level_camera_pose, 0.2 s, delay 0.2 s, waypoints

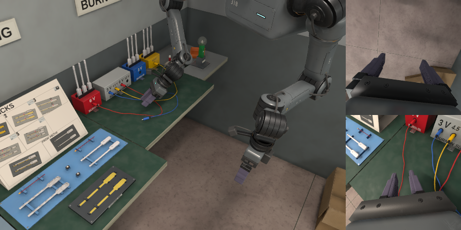R -123 842 1130, -68 72 -14, -20 -1 98, 32. L 249 731 620, -14 99 7, 56 2 83, 94. Base. Camera 1719, 1 63 77, 100 -2 0
R469710533432572486480499598032 L562683405486599507556502583094 B500500500

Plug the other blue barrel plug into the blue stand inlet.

R480713526436572472460500591032
